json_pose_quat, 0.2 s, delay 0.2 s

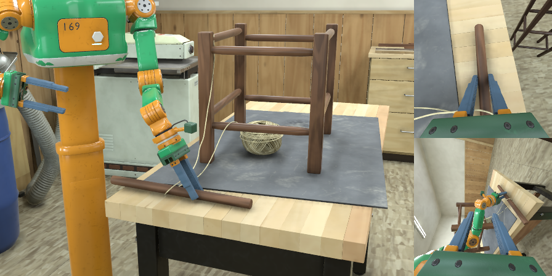R 285 -98 259, 43 87 -23, -10 -21 -97, 44. L 439 189 19, 39 33 -86, 66 -75 1, 24. Camera 1485 -257 499, -87 40 -28, 42 91 -1
{"right": {"position": [0.285, -0.098, 0.259], "rotation": [0.604, -0.764, 0.178, -0.141], "gripper": 0.044}, "left": {"position": [0.439, 0.189, 0.019], "rotation": [0.089, -0.903, -0.340, -0.248], "gripper": 0.024}}

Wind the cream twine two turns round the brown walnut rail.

{"right": {"position": [0.289, -0.040, 0.247], "rotation": [0.594, -0.770, 0.187, -0.142]}, "left": {"position": [0.442, 0.183, 0.031], "rotation": [0.087, -0.903, -0.341, -0.248], "gripper": 0.000}}
